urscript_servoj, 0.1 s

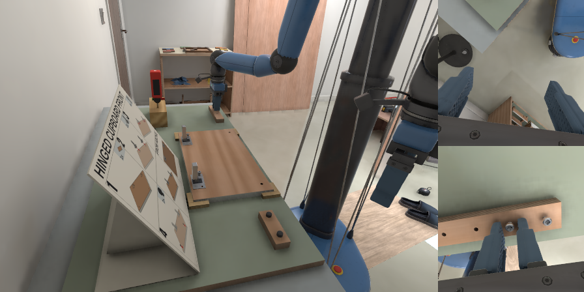R joints 99 2 86 0 -89 124, 24 -578 53, 0 0 -100, -68 -74 0, 20. L joints -12 16 99 2 -113 94, 515 112 220, 2 -4 -100, -99 16 -3, 94. Torso joints 819. Base. Camera 980 40 483, -74 -46 -49, -55 84 4
servoj([1.7268, 0.0393, 1.5059, 0.0036, -1.5488, 2.1587]) # right
rq_move(201) # right
servoj([-0.2174, 0.2803, 1.7197, 0.0335, -1.9672, 1.6360]) # left
rq_move(0) # left
set_torso([0.819])
set_base([0.000, 0.000, 0.0000])

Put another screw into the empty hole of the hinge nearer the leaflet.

servoj([1.7259, 0.0399, 1.5064, 0.0033, -1.5509, 2.1597]) # right
rq_move(255) # right
set_base([0.000, 0.000, -0.0001])
